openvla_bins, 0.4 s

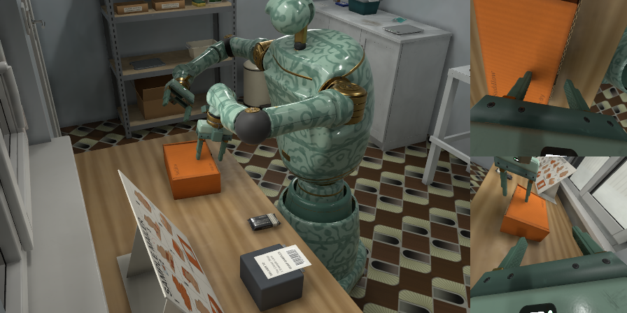R -213 -165 1610, -4 73 -68, -68 -52 -52, 90. L -85 -1 1474, -20 87 45, 95 6 32, 65. Base. Camera 827, -1 -86 -51

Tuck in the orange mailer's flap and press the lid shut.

128 128 128 128 128 128 208 132 107 88 128 128 128 160 128 128 128
